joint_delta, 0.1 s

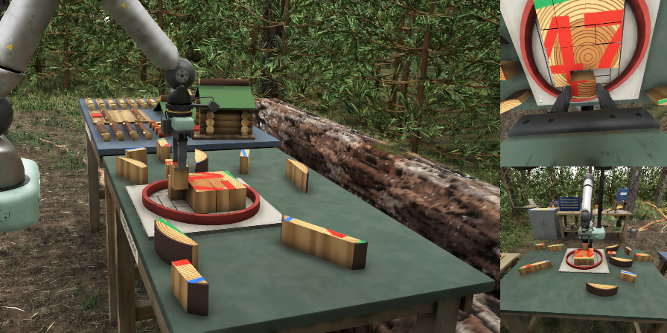R joints -4 22 -6 118 4 41 -5, 479 -10 127, 0 0 -100, 0 -100 0, 48. Torso joints 531. Base. Camera 170 -1289 497, 35 89 -28, 93 -36 4

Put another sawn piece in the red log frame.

R500529504503505467500490
